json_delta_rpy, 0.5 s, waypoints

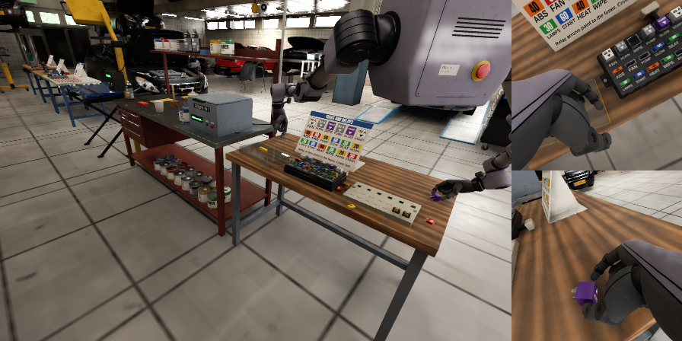R 215 -477 20, -1 71 -70, 99 -8 -10, 23, tips 15 20 124, 23 73 125, 5 43 74, -11 40 66, -27 37 59. L 598 259 217, -46 34 -82, -51 65 56, 24, tips 15 -20 124, 23 -73 125, 5 -44 74, -11 -40 66, -27 -38 59. Base. Camera -629 584 631, 88 -15 -46, -15 -99 4

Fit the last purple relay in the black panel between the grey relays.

{"right": {"position": {"x": -0.4, "y": -0.4, "z": -9.5}, "rotation": {"roll": -0.3, "pitch": 0.1, "yaw": 0.1}, "thumb": {"thumb_x": -0.1, "thumb_y": -0.2, "thumb_z": 0.0}, "index": {"index_x": -0.3, "index_y": 0.1, "index_z": 0.0}, "middle": {"middle_x": 0.0, "middle_y": 0.0, "middle_z": 0.1}, "ring": {"ring_x": -0.1, "ring_y": 0.0, "ring_z": 0.1}, "little": {"little_x": -0.2, "little_y": 0.0, "little_z": -0.6}}, "left": {"position": {"x": -0.2, "y": -0.3, "z": -0.2}, "thumb": {"thumb_x": -0.1, "thumb_y": 0.2, "thumb_z": 0.0}, "index": {"index_x": -0.2, "index_y": -0.2, "index_z": 0.0}, "middle": {"middle_x": 0.0, "middle_y": 0.2, "middle_z": 0.8}, "ring": {"ring_x": 0.0, "ring_y": 0.2, "ring_z": 0.5}, "little": {"little_x": 0.0, "little_y": 0.0, "little_z": -0.6}}, "base": {"forward": 0.0, "left": 0.1, "turn_left": 0.0}}
